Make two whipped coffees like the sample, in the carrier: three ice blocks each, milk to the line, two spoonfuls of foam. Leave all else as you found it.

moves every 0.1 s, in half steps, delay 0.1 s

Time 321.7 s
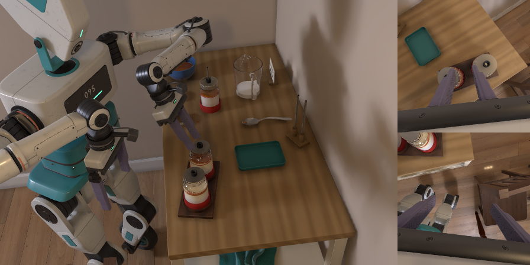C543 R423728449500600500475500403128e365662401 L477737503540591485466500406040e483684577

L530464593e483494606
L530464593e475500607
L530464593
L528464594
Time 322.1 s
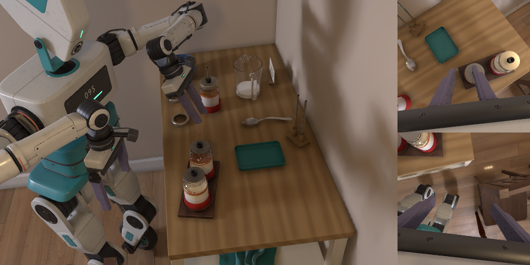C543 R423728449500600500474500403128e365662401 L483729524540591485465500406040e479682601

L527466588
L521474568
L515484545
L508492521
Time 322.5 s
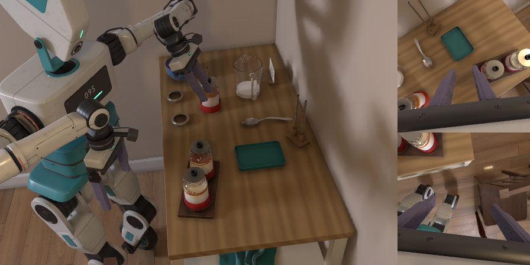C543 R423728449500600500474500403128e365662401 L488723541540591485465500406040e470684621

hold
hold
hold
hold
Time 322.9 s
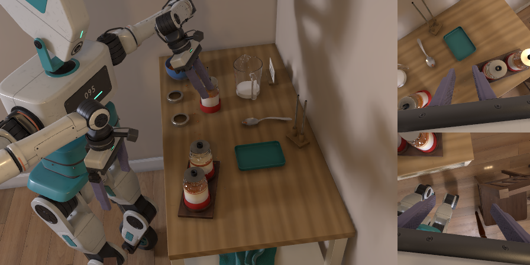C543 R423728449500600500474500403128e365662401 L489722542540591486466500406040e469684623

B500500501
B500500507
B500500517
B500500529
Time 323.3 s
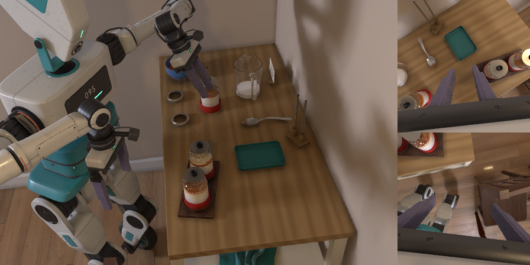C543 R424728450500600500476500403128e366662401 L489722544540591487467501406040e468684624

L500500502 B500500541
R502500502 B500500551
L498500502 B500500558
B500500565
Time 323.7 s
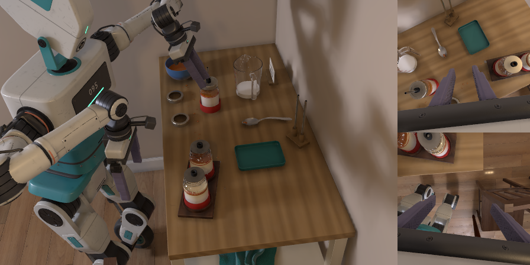C543 R435728458500600500489500401128e382662402 L485722560541591492480501402040e456684635

B500500571
B500500574
L500500502 B500500576
B500500576
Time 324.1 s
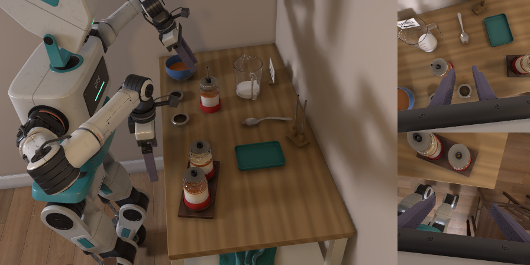C543 R449728475500600500511500401128e409662408 L476722586542591501502500400040e431684651

B500500573
B500500569
B500500563
B500500556
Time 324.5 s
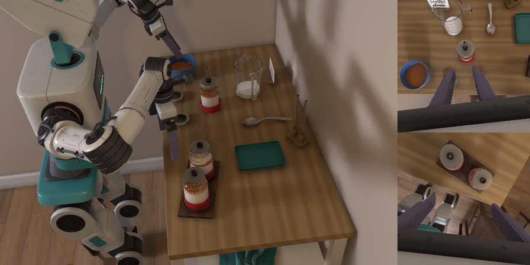C543 R459728494500600500533500406128e436662420 L461722608541591511524500403040e402684663

B500500548
L502500498 B500500538
B500500527
R500500498 B500500515
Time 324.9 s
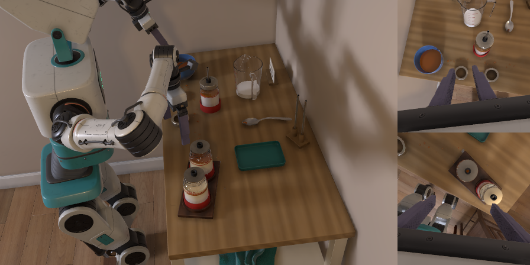C543 R463728507500600500546500411128e451662432 L449722620539591516537500407040e382684666

L502500498
R500500498
hold
hold
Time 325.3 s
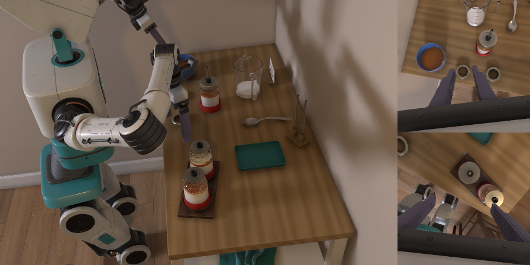C543 R463728508500600500547500412128e454662434 L448722621539591517539501408040e379684666

hold
hold
hold
hold
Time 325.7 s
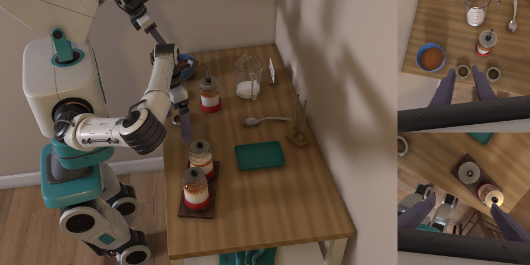C543 R463728508500600500547500412128e454662434 L448722621539591517539501408040e379684666

hold
R498510516500496500466
R498522536500490500500
R496536563500484500500
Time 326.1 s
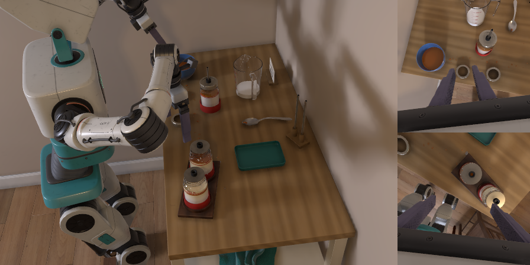C543 R463730510500600500549500413128e455662435 L448722621539591517539501408040e379684666

R494548581500480500500
R493554591500476500500e542500592
R493556593502474500500e536504597
R493556593502476500500e532514597
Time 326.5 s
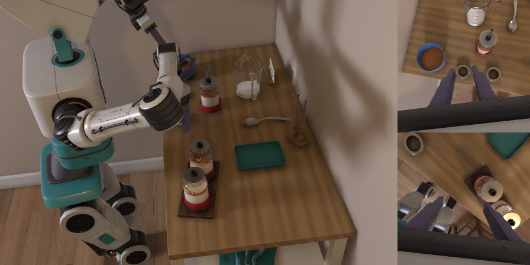C543 R462740528499600499563499422094e463662452 L448722621539591517539501408040e379684666

R493556593502476500500e526522598
R493556593502476498500
R493556593502476498500
R493554593502476500500
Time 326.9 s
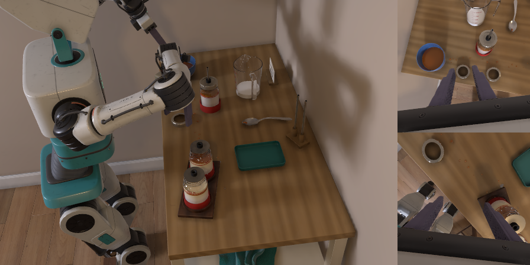C543 R460753549500600499576499435094e469666475 L448722621538591517539501408040e379684666

R493554593502476500500
R494556595502476500500
R493556593502476500500e485544590
R495556593502476498500e477542587
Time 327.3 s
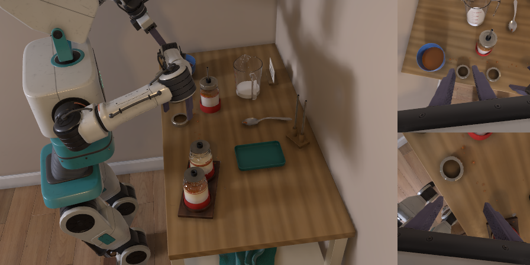C543 R458765570499600499587500450094e470676496 L448722621539591517539501408040e379684666

R497552589502476498500e472548581
R497540569502482498500e474536561
R501526544502488498500
R502512522
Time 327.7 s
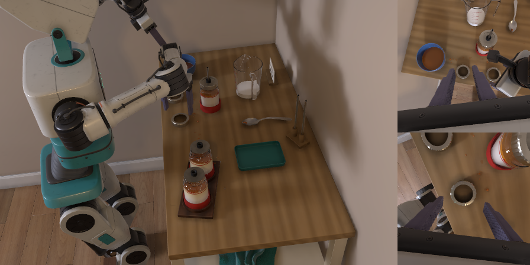C543 R457775587500600499593500464094e464686514 L448722621539591517539501408040e379684666

hold
R502500500502500500500
hold
hold
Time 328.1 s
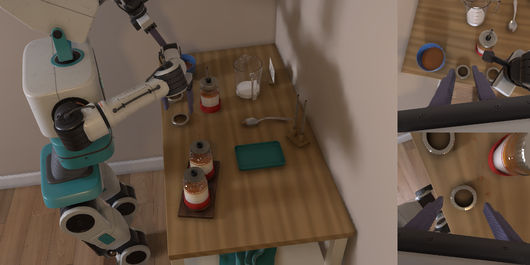C543 R457776588500600500594500466094e463687517 L448722621539591517539501408040e379684666

hold
R500502500
R500512500
R500528500
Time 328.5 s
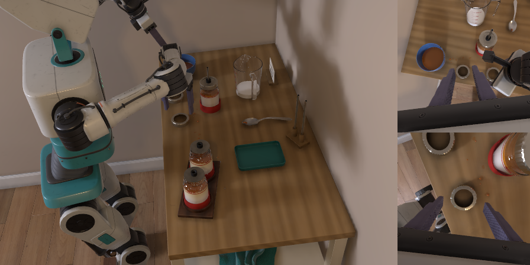C543 R457777588500600500594500466094e463687516 L448722621539591517539501408040e379684666

R502546500
R502558500502500500500
R500552500
R500534500
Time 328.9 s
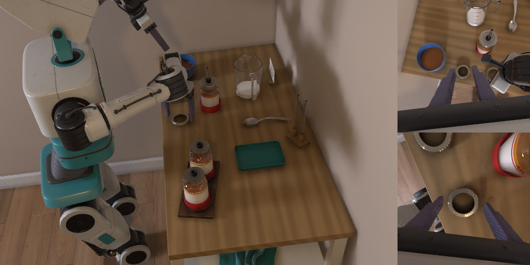C543 R457787588500600501594500466094e463693517 L448722621539591517539501408040e379684666

R500516500500500500500
hold
hold
hold
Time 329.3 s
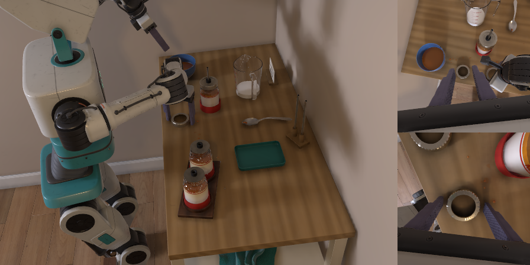C543 R457790588500600501594500466094e462696518 L448722621539591517539501408040e379684666

R500500500500500500460
R500500500500500500460
R500500500500500500460
hold
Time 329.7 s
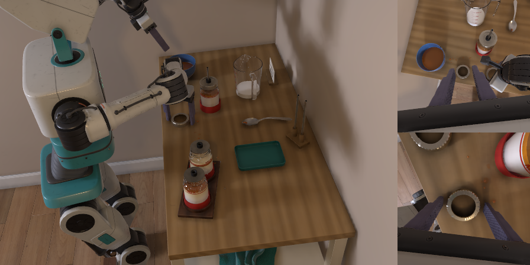C543 R457790588500600501594500466094e462696518 L448722621539591517539501408040e379684666

R500500500500500500460
R500500500500500500460
R500500500500500500490
R500500500500500500490
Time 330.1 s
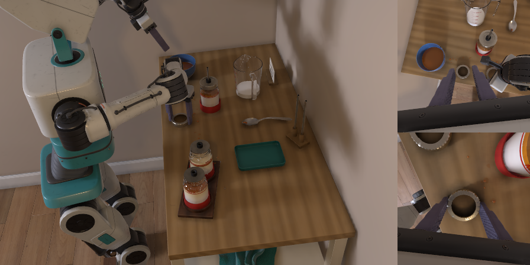C543 R457790588500600501594500466072e462696518 L448722621539591517539501408040e379684666

R500500500500500500490
hold
hold
hold
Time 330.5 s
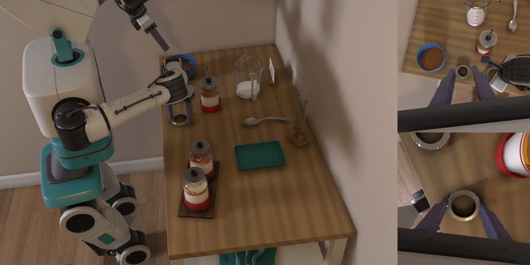C543 R457790588500600501594500466072e462696518 L448722621539591517539501408040e379684666

hold
hold
R500484500
R502466496
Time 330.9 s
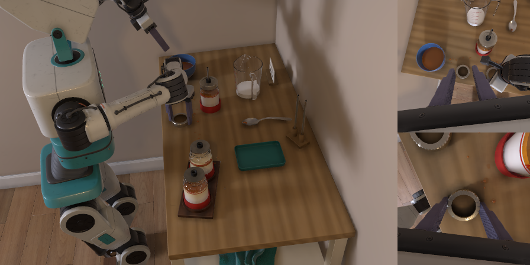C543 R457790588500600501594500466072e462696518 L448722621539591517539501408040e379684666

R506450479498500500500
R512444461
R518446444
R519452432
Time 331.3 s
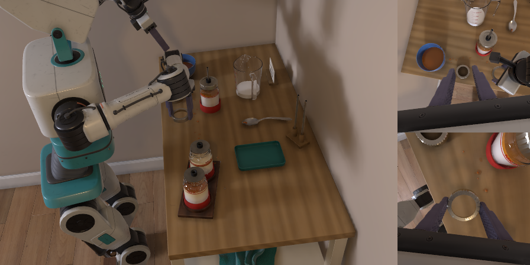C543 R459779582500600500594500466072e465689513 L448722621539591517539501408040e379684666

R522454423
R524452417e520458418
R523452415e513458414
R525452415e509466413
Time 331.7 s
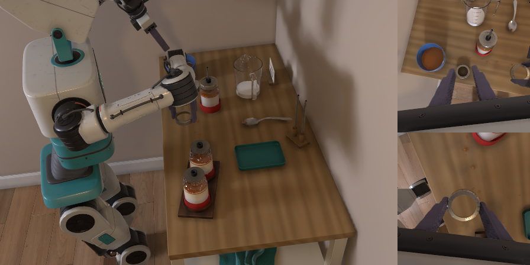C543 R464768565500600501594500466072e471680495 L448722621539591517539500408040e379684666

R525452415e503468411
R525452415
R525454413
R525452415
